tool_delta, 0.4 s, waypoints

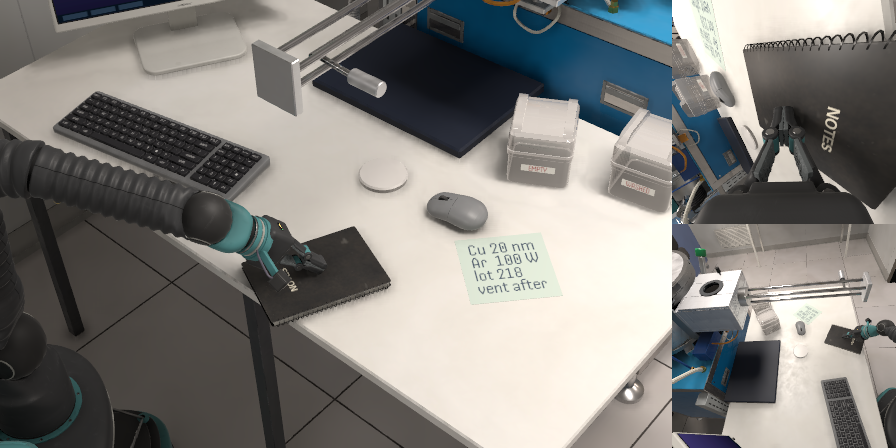R -86 1190 1198, 67 70 26, -65 71 -26, 0. Camera 1218, -3 68 74, 100 4 0

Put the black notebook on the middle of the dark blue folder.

R533521481499492492500
